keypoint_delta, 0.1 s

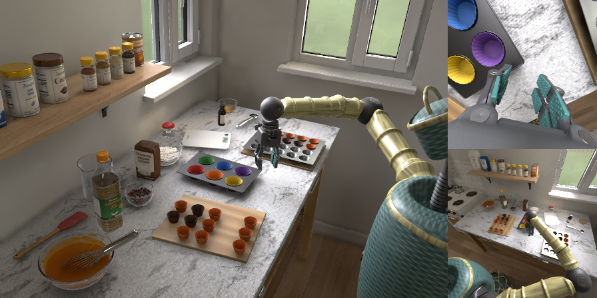R 200 829 1419, 0 100 1, 97 0 25, 52. Base. Camera 913, 2 48 88, 100 -4 0

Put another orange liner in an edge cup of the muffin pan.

R484501439500499499500500500 B500500500
